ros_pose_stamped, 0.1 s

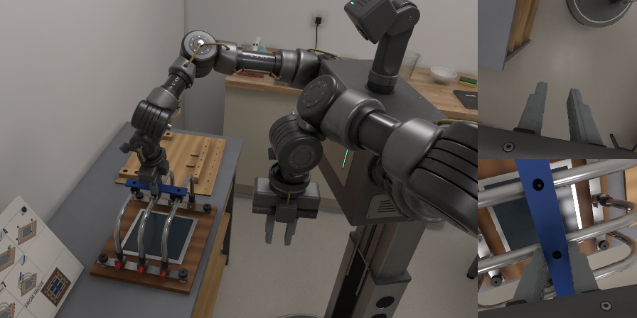R 574 -189 234, -9 -21 -97, -34 -91 23, 25. L 350 290 487, 0 0 -100, -97 24 0, 24. Base. Camera 561 814 1054, -18 -79 -58, -98 18 7
right_pose: {position: {x: 0.5737, y: -0.1890, z: 0.2338}, orientation: {x: 0.978, y: -0.176, z: -0.025, w: 0.111}}
right_gripper: {position: 0.0250}
left_pose: {position: {x: 0.3505, y: 0.2895, z: 0.4872}, orientation: {x: -0.618, y: 0.786, z: 0.000, w: 0.000}}
left_gripper: {position: 0.0243}
base: {forward: 0.0000, left: 0.0000, turn_left: 0.000}

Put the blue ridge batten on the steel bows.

right_pose: {position: {x: 0.5736, y: -0.1891, z: 0.2286}, orientation: {x: 0.978, y: -0.177, z: -0.025, w: 0.111}}
right_gripper: {position: 0.0004}
left_pose: {position: {x: 0.3504, y: 0.2894, z: 0.4873}, orientation: {x: -0.618, y: 0.786, z: 0.000, w: 0.001}}
